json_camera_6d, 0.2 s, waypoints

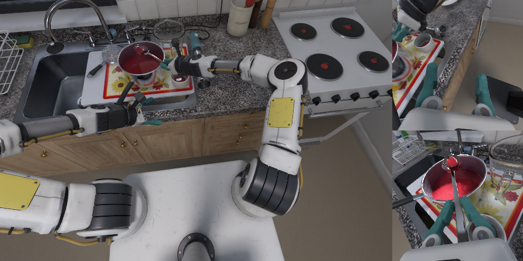R -130 -286 802, -74 -27 62, 57 -74 36, 12. L -150 -67 666, 62 -18 76, 36 93 -7, 72. Camera 733, 0 -45 -89
{"right": {"position": [-0.130, -0.286, 0.802], "rotation": [-0.362, -0.615, -0.700, 0.567, -0.742, 0.358], "gripper": 0.012}, "left": {"position": [-0.150, -0.067, 0.666], "rotation": [0.695, -0.320, -0.644, 0.361, 0.930, -0.073], "gripper": 0.072}}

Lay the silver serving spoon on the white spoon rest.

{"right": {"position": [-0.083, -0.270, 0.793], "rotation": [-0.358, -0.621, -0.697, 0.560, -0.741, 0.371], "gripper": 0.000}, "left": {"position": [-0.149, -0.067, 0.666], "rotation": [0.696, -0.320, -0.642, 0.361, 0.930, -0.072], "gripper": 0.072}}
